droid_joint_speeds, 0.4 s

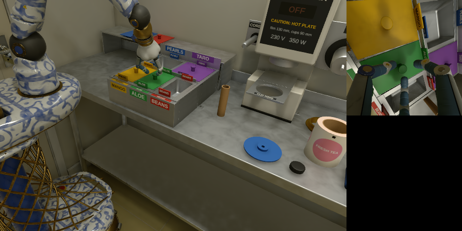R joints 62 18 8 116 33 40 -34, 389 -303 1020, 42 9 -90, 65 -72 23, 41, tips 0 -27 146, 27 16 146, -24 14 146. Torso joints 575. Base. Camera -358 -887 1425, 70 44 -56, 56 -83 5

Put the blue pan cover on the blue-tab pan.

[-0.45, -0.18, 0.06, 0.06, -0.16, -0.12, 0.73, 0.64, 0.000, 0.001, 0.002, -0.007, -0.004, 0.003, 0.000, 0.000, 0.000, 0.000, 0.000, 0.000, 0.000]
